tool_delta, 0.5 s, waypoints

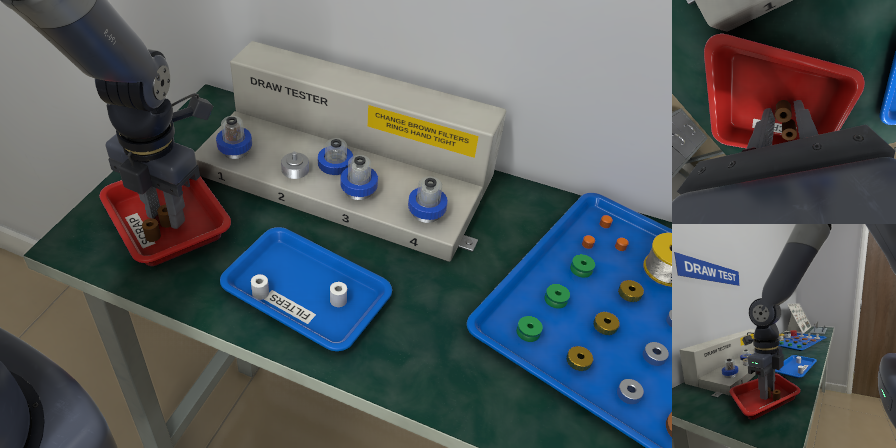R -236 697 710, 0 100 1, 88 1 -48, 31. Base. Camera 722, 0 71 70, 100 0 0

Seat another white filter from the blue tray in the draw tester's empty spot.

R500502480500500500504
